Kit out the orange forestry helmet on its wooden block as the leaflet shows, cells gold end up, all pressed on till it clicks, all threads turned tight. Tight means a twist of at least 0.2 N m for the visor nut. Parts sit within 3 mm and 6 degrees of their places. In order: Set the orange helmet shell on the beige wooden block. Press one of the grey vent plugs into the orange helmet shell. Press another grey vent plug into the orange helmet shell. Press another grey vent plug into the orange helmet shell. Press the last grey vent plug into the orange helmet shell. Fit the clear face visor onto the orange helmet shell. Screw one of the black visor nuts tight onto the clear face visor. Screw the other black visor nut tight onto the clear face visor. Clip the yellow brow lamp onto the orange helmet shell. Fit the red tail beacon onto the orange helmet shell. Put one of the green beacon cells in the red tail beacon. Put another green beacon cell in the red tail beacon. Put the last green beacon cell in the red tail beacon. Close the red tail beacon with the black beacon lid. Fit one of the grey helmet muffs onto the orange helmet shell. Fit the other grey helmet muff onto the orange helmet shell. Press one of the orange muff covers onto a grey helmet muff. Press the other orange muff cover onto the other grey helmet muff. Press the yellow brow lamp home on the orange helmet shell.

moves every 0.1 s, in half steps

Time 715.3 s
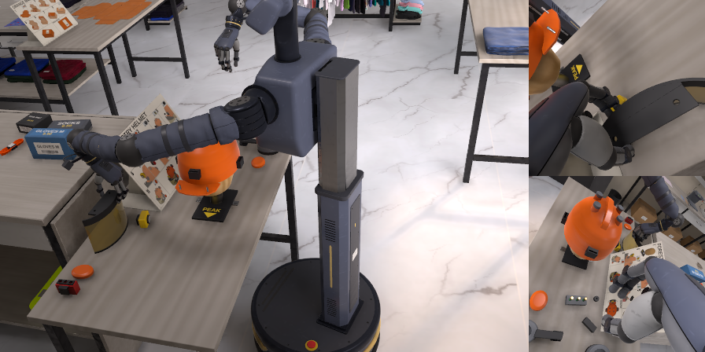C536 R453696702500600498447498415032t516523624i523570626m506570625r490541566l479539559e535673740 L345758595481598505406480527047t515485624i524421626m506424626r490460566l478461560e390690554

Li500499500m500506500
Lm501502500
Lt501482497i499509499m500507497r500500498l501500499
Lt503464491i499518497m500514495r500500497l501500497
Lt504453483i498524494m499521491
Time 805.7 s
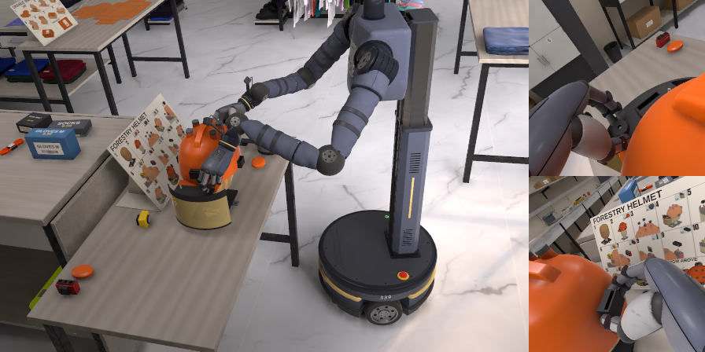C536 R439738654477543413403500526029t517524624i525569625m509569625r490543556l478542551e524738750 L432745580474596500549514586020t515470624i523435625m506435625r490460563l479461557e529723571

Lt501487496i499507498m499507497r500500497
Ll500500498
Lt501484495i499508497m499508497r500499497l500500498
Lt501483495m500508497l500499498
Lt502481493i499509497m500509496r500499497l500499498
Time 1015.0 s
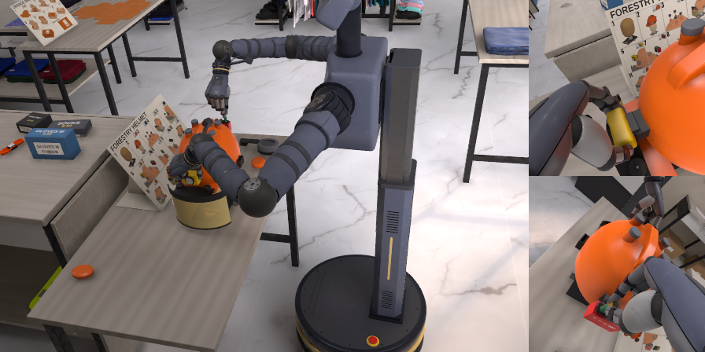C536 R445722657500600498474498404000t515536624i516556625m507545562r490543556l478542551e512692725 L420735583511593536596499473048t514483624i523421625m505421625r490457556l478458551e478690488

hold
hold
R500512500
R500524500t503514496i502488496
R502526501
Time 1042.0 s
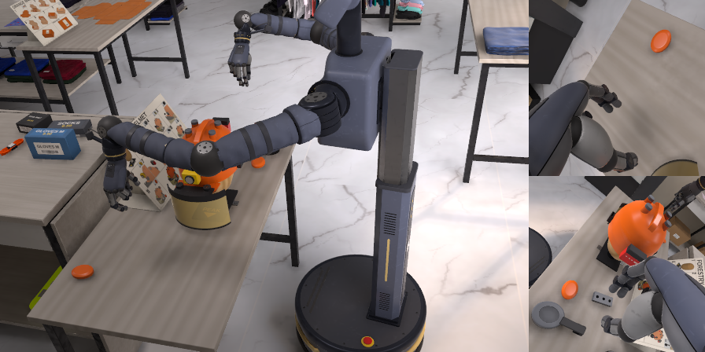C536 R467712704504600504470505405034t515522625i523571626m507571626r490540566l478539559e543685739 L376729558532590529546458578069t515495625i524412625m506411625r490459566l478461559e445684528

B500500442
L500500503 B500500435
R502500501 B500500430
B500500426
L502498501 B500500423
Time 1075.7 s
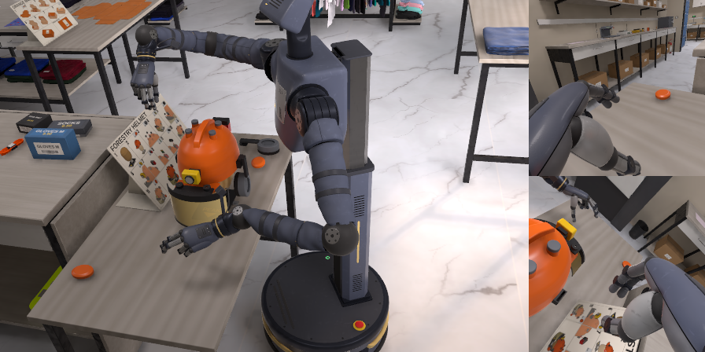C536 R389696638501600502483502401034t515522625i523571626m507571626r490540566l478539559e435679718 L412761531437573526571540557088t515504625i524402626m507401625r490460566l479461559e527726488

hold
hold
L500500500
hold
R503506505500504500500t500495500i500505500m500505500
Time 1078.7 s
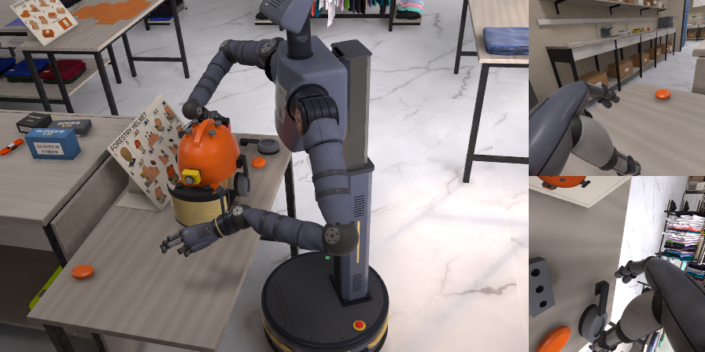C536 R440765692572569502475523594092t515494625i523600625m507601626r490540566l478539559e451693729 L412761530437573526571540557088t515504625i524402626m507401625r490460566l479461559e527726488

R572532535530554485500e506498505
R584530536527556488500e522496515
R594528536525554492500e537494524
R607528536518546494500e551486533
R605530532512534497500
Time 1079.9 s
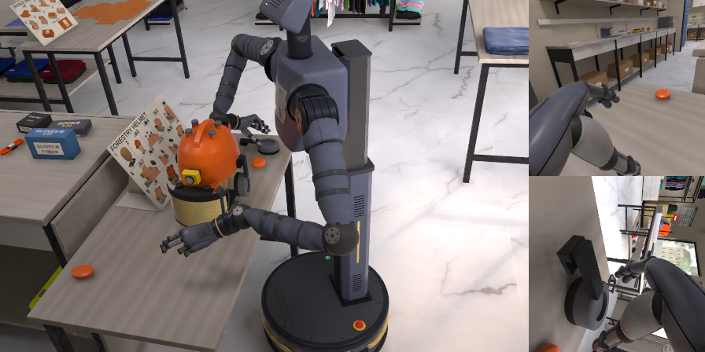C536 R475778703574564478528500596092t515494625i523600625m507601626r490540566l478539559e463691737 L412761531437573526571540557088t515504625i524402626m507401625r490460566l479461559e527726488

hold
hold
R498498499
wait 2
R508518496
R517536495
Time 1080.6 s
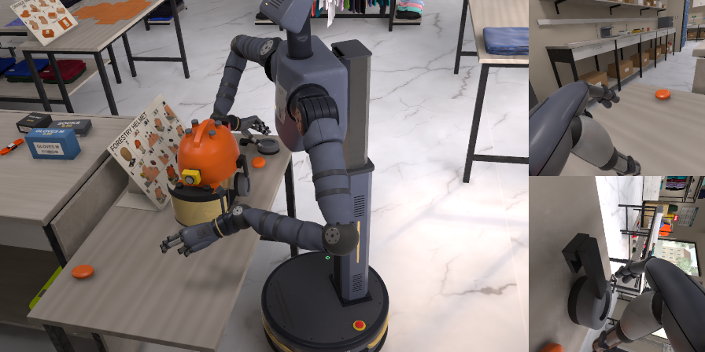C536 R476780702574564478528501596092t515494625i523600625m507601626r490540566l478539559e462692736 L412761531437573526571540557088t515504625i524402626m507401625r490460566l479461559e527726488

R518540497
R512534497502500501500
R510518497
R504506498
hold
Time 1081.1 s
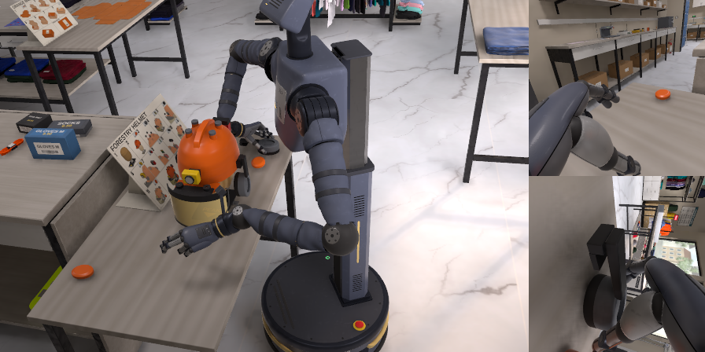C536 R478786701573564479528500596092t515494625i523600625m507601626r490540566l478539559e461696734 L412761530437573526571540557088t515504625i524402626m507401625r490460566l479461559e527726488

Rt500502500i500496500m500497500
Rt500503500i500495500m500496500
Rt500503500i500495500
Rt500503500i500495500m500496500
Rt500503500i500495500m500496500
Rt500503500i500495500m500496500
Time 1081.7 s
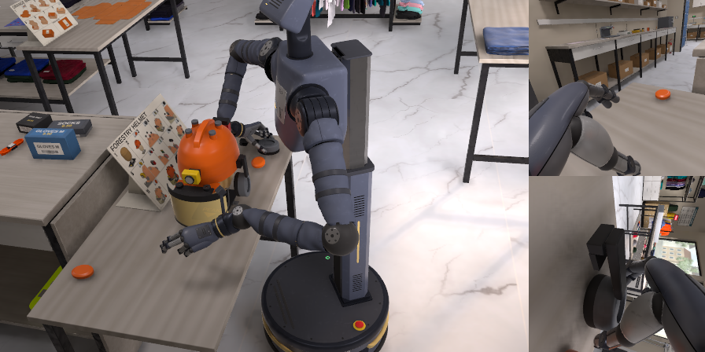C536 R478786701573564479528500596080t515498625i523592625m507595626r490540566l478539559e461696734 L412761531437573526571540557088t515504625i524402626m507401625r490460566l479461559e527726488

Rt500503500i500495500m500496500
Ri500495500m500495500
Rt500502500i500495500m500495500
Rt500502500i500495500m500495500
Ri501500500m500495500
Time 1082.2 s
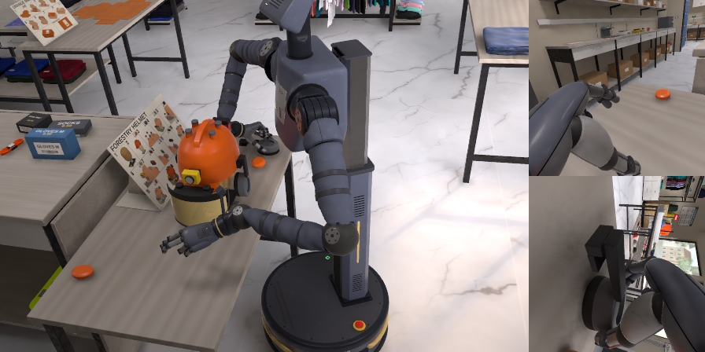C536 R478786701573564479528500596070t515501625i524586625m506587626r490540566l478539559e461696734 L412761531437573526571540557088t515504625i524402626m507401625r490460566l479461559e527726488

Rt500498500i500501500m500495500
Rm500495500
Rt500508500i499495500m500496499
Rt501529499i499486499m500488497r500500498l501500498
Rt502545493i499478497m499481494r500500497
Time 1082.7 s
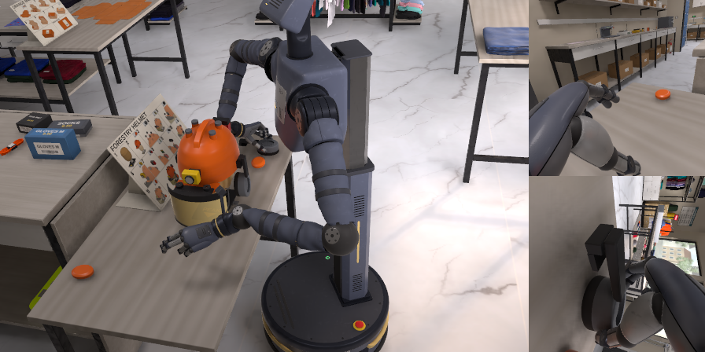C536 R478786701573564479528500596065t515503625i523584625m507584625r490540565l479539558e461696734 L412761531437573526571540557088t515504625i524402626m507401625r490460566l479461559e527726488

Rt503547491i499476497m499477494l501500497
Rt503548490i498475496m499475493r500500497
Rr500500497l500500498
Rr500500497l500500498
Rr500500497l500500498
R499496502
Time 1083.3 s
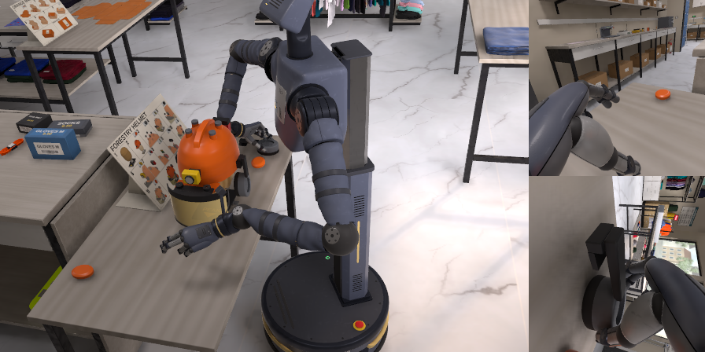C536 R478786701573564479528500596064t515504625i523584625m506583625r490540560l479539554e461696734 L412761531437573526571540557088t515504625i524402626m507401625r490460566l479461559e527726488

R494476501r500501497l500501498
R482458503500496500500
R443454508499480504500
R406460512495460509500r499501499l500501499
R393468512490446513500
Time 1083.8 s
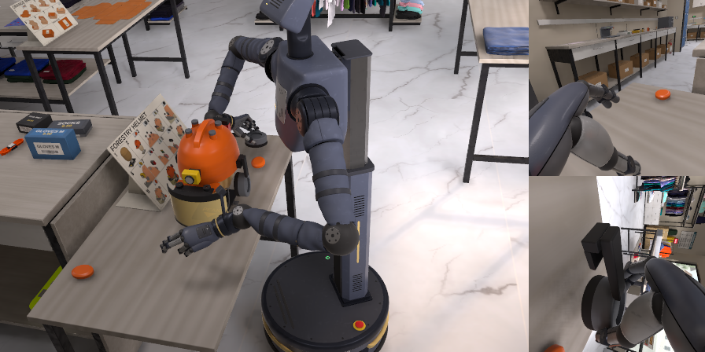C536 R463776704573568492508503600064t515504625i523584625m506583625r490541557l478541552e460692735 L412761531437573526571540557088t515504625i524402626m507401625r490460566l479461559e527726488

R400476510486442514500
R411480503480442515500r500501499l500501499
R420482495475442516500
R427482485469444516500
R432484476466448517500
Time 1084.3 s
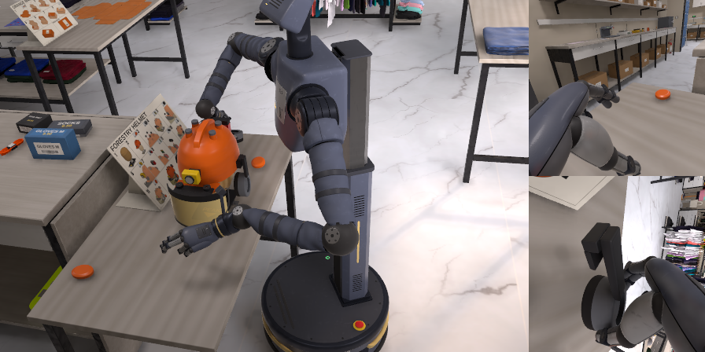C536 R440771704561578511455522587064t515504625i523584625m506583625r490542556l478542551e459688735 L412761531437573526571540557088t515504625i524402626m507401625r490460566l479461559e527726488

R438486471462450518500
R444486468459452519500
R449488464458454520500
R453490460455456521500
R457490458455456521500
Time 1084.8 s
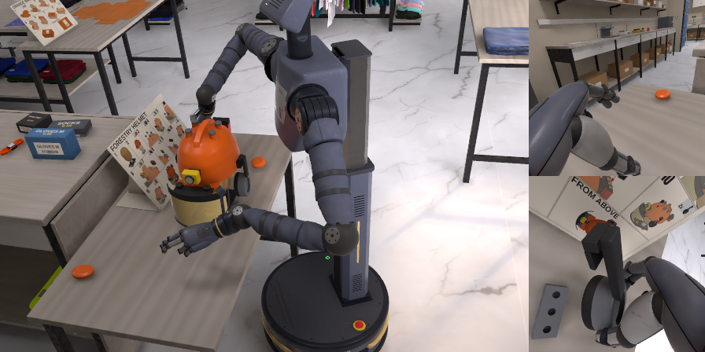C536 R425768694543590502420537547064t515504625i523584625m506583625r490542556l478542551e468682740 L412761531437573526571540557088t515504625i524402626m507401625r490460566l479461559e527726488

R459490455455456521500
R462492454454458519500
R463494453452458518500
R463494450455456518500
R464494449455454518500
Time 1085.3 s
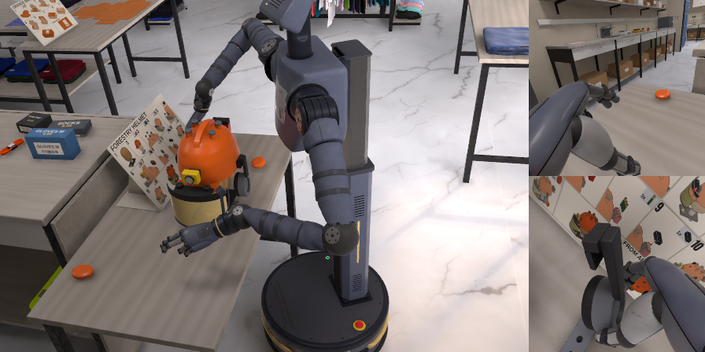C536 R414767680532593479405531495064t515504625i523584625m506583625r490542556l478542551e474678742 L412761531437573526571540557088t515504625i524402626m507401625r490460566l479461559e527726488

R467494448459454516500
R467494451463456514500t502547490i498474496r500501500
R468496447467456512500
R469496442470454512500e449524480
R470496435473450509500
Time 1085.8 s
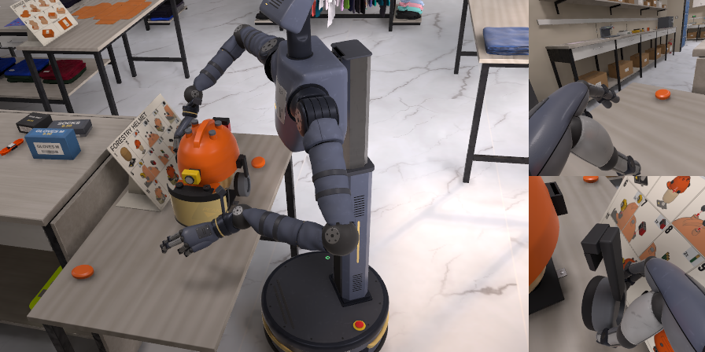C536 R406765665534587465416512447064t514504625i523584625m506583625r490543556l478542551e466683739 L412761531437573526571540557088t515504625i524402626m507401625r490460566l479461559e527726488

R469494427474444507500
R475496416478440503500
R475496406483438499500
R478496403488442496500
R479496404491448493500
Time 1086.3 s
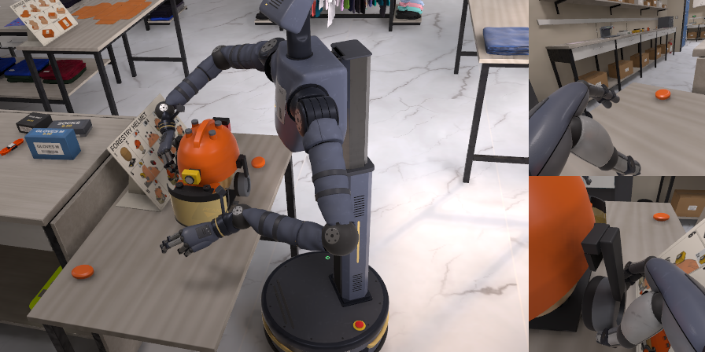C536 R400764641553581474456500410064t514504625i523583625m506583625r490543556l478542551e443696723 L412761531437574526571540557088t515504625i524402626m507401625r490460566l479461559e527726488

R485496416495458491500
R492496433496470492500e443518421
R497498456499482494500e466508447
R499498482e485502478
Re495498496
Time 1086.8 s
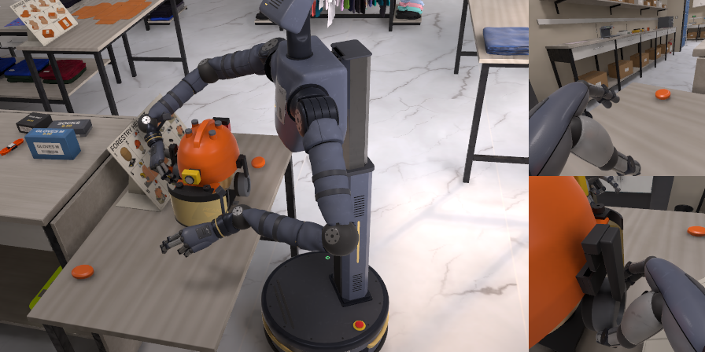C536 R398764629561577484475500403064t514504625i523583625m506583625r490543556l478542551e430701705 L412761530437573526571540557088t515504625i524402626m507401625r490460566l479461559e527726488

hold
hold
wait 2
R502500501
hold
hold
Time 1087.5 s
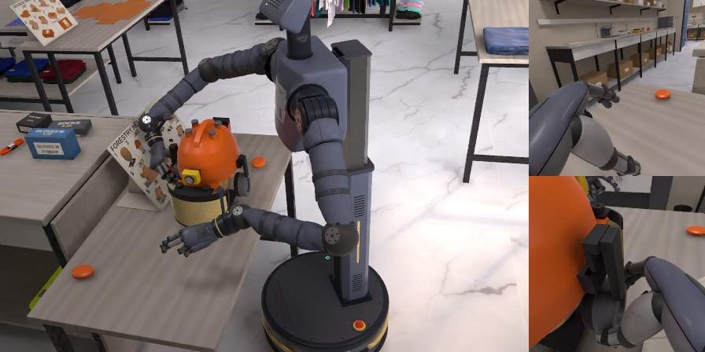C536 R398764629561577484475500403064t514504625i523583625m506583625r490543556l478542551e430700706 L412761531437573526571540557088t515504625i524402626m507401625r490460566l479461559e527726488

hold
R510500497498502496500
R518500497499502492500t504547490m500476494
R514504498499502494500
R506506499
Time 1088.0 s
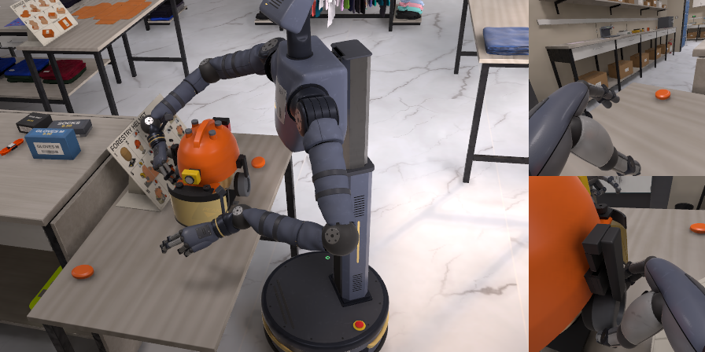C536 R401764628564575483474500404064t514504625i523584625m506583625r490543556l478542551e431701707 L412761531437573526571540557088t515504625i524402626m507401625r490460566l479461559e527726488

R500512500
R498518499
R500512500
hold
hold
hold
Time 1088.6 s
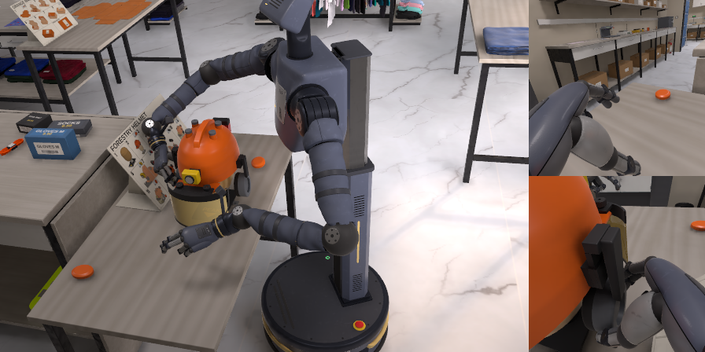C536 R401767628564575483474500404064t514504625i523584625m506583625r490543556l478542551e431703706 L412761531437573526571540557088t515504625i524402626m507401625r490460566l479461559e527726488

hold
hold
R500498500
Rt505547490i498474495
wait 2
R500506500
R500514500
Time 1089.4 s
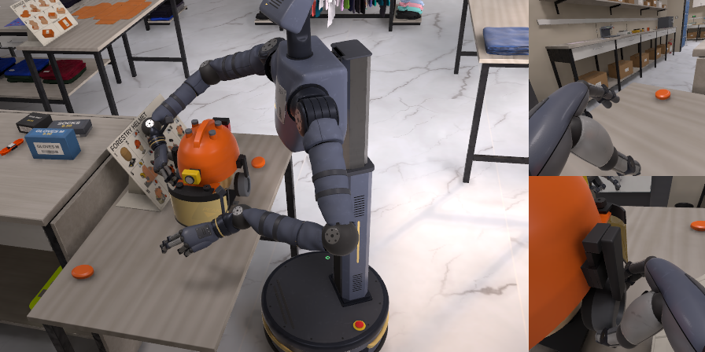C536 R401767628564575483474500404064t515504625i523583625m506583625r490543556l478542551e431703706 L412761530437573526571540557088t515504625i524402626m507401625r490460566l479461559e527726488

R500518500
R500516500t503537495i498481497m500482496
R500510500t501513500i499493500m500494499
Rt500499500i500501500m500501500
Rt500498500i500502500m500502500
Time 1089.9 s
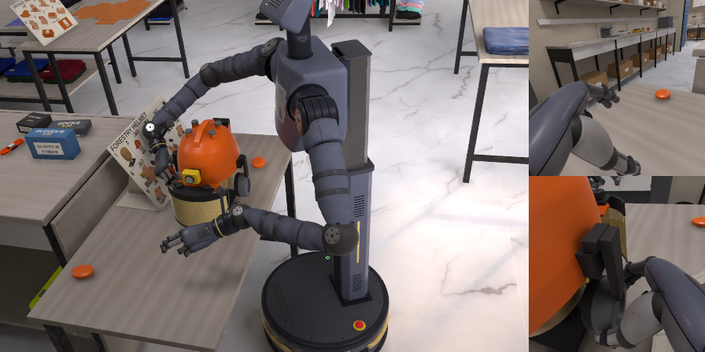C536 R401771628564575483474500404067t515502625i523584626m506584625r490543556l478542551e431705704 L412761530437573526571540557088t515504625i524402626m507401625r490460566l479461559e527726488

Rt500498500i500503500m500503500
Rt500497500i500504500m500504500
Rt500491500i500512500m500513500r500498503l501498502
Rt500494500i501511500r500497504l500499503
Rt500498500r500498506l500499504
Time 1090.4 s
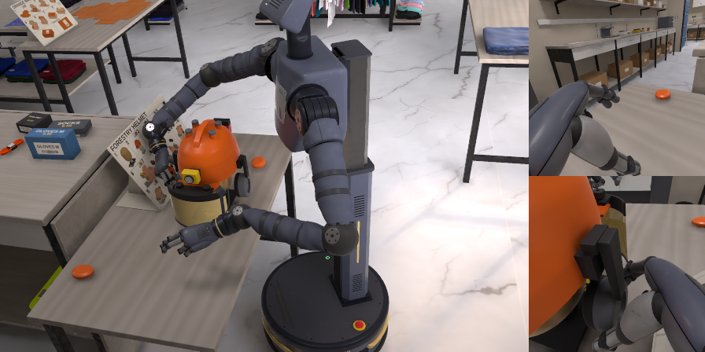C536 R401771628564575483474500404085t515494625i523594626m506594626r490542558l478541552e431705704 L412761530437573526571540557088t515504625i524402626m507401625r490460566l479461559e527726488

Rt500502500l500499503
R500498500l501498504
R494486501r500500502
R489472504r500500502l501499503
R486466504r500500502
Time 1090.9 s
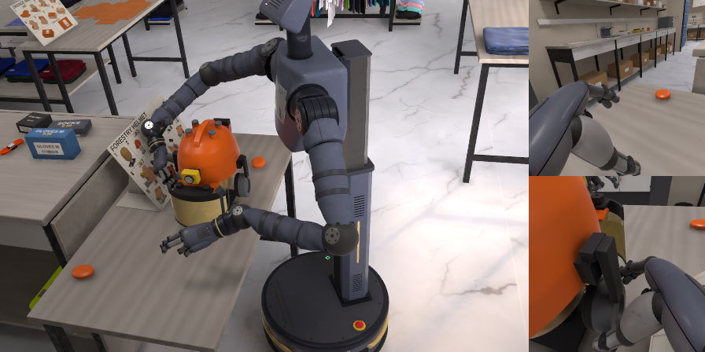C536 R400768629564575483474500404088t515495625i524598626m506599625r490540564l479539558e431703705 L412761530437573526571540557088t515504625i524402626m507401625r490460566l479461559e527726488

R488468503r500500502
R493480502e494484501
Rr500500501
hold
hold
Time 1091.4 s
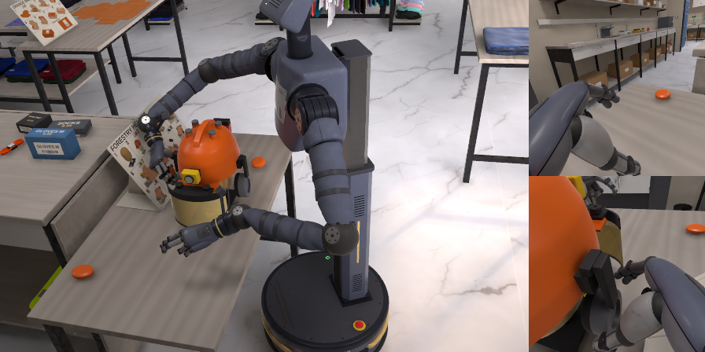C536 R398763629564575483474500404088t515495625i524598626m506599625r490540566l479539559e430701705 L412761531437573526571540557088t515504625i524402626m507401625r490460566l479461559e527726488

hold
hold
R493476505502502504500 L492488478
R486448514503506510500 L479476453
R473422534508514525500 L466464424
R466410555514524540500 L458454405
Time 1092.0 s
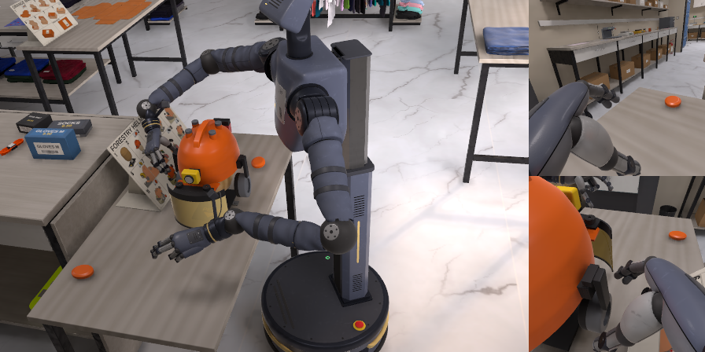C536 R394754633556581482469501405088t515495625i524598626m506599625r490540566l479539559e433694712 L408757521438573526571540557088t515504625i524402626m507401625r490460566l479461559e525720484

R474408571520528549500 L454446397
R488416580523530552500 L457448399e479438465
R497422584525530548500 L465458419
R503428587526528544500 L475470442
R504442575521520532500 L487484469
